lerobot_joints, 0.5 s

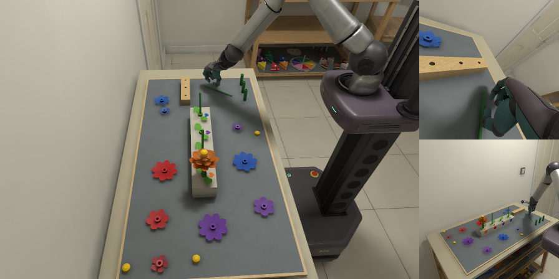R joints 31 54 3 95 76 -16 -58, 548 -306 38, -1 0 -100, 61 -79 0, 9, tips 17 30 107, 18 64 108, 6 43 74, -10 40 66, -21 39 60. Torso joints 727. Base. Camera 646 812 819, -6 -69 -72, -100 6 2
{"j1.pos": 30.9, "j2.pos": 54.5, "j3.pos": 2.6, "j4.pos": 94.6, "j5.pos": 75.8, "j6.pos": -16.0, "j7.pos": -58.1, "grip.pos": 9, "thumb_x.pos": 17.4, "thumb_y.pos": 29.9, "thumb_z.pos": 106.6, "index_x.pos": 17.8, "index_y.pos": 64.5, "index_z.pos": 107.6, "middle_x.pos": 6.1, "middle_y.pos": 43.3, "middle_z.pos": 74.3, "ring_x.pos": -9.7, "ring_y.pos": 40.3, "ring_z.pos": 66.0, "little_x.pos": -21.5, "little_y.pos": 38.7, "little_z.pos": 59.5, "t1.pos": 727.1, "forward.pos": 0.0, "left.pos": 0.0, "turn_left.pos": 0.0}

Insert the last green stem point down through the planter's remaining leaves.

{"j1.pos": 48.9, "j2.pos": 56.7, "j3.pos": 17.8, "j4.pos": 92.5, "j5.pos": 38.8, "j6.pos": -4.2, "j7.pos": -59.8, "grip.pos": 10, "thumb_x.pos": 17.4, "thumb_y.pos": 29.9, "thumb_z.pos": 106.6, "index_x.pos": 17.8, "index_y.pos": 64.4, "index_z.pos": 107.6, "middle_x.pos": 6.5, "middle_y.pos": 43.2, "middle_z.pos": 74.4, "ring_x.pos": -9.7, "ring_y.pos": 40.3, "ring_z.pos": 66.1, "little_x.pos": -21.3, "little_y.pos": 38.7, "little_z.pos": 59.6, "t1.pos": 727.1, "forward.pos": -0.1, "left.pos": 0.1, "turn_left.pos": 0.0}
